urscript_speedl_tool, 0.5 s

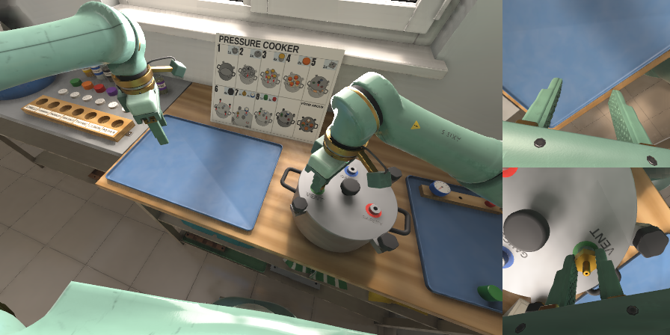R 161 389 238, -1 100 0, -78 -1 -62, 22. L -221 343 362, 1 100 1, 31 1 -95, 56. Base. Head 8 54. Camera 1317, 0 81 59, 100 0 0

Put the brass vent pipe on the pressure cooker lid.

speedl(in_tool([-0.001, 0.001, 0.001, 0.00, 0.00, -0.86]), a=5) # right
rq_move(160) # right
speedl(in_tool([0.000, 0.000, 0.000, 0.00, 0.00, 0.00]), a=5) # left
rq_move(125) # left
set_base([0.000, 0.000, 0.000])
set_head([0.00, 0.00])
